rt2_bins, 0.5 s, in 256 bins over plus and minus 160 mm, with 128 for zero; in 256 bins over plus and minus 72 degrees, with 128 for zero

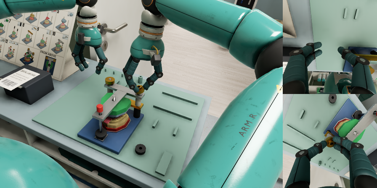R 471 -49 142, -6 5 -100, -65 76 8, 15, tips 0 -16 144, 12 15 146, -12 17 146. L 521 163 111, 0 0 -100, 0 -100 0, 41, tips 0 30 146, 12 -29 146, -12 -29 147. Base. Camera 24 -224 467, 75 29 -60, 41 -91 8

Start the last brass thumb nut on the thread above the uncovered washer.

0 125 127 129 129 126 28 254 128 128 128 128 128 128 128 128 128 128 128 128 128 128 128 171 128 128 128 128 128 128 128 128 128 128 128 128
